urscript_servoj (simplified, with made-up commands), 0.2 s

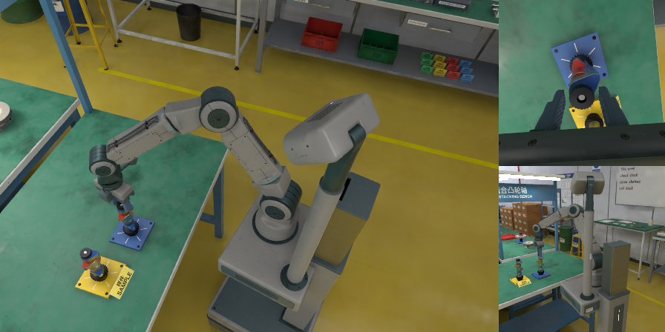R joints -5 29 32 96 -16 60 -46, 511 246 194, -1 0 -100, -100 4 1, 43. Torso joints 543. Base. Camera -97 639 1221, 25 -57 -79, -88 -46 6
servoj([-0.0872, 0.5002, 0.5532, 1.6795, -0.2844, 1.0498, -0.8026])
rq_move(154)
set_torso([0.543])
set_base([0.000, 0.000, 0.0000])

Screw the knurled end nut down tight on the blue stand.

servoj([-0.0138, 0.5259, 0.6597, 1.6780, -0.3474, 1.0662, -1.2279])
set_base([0.000, 0.000, 0.0001])
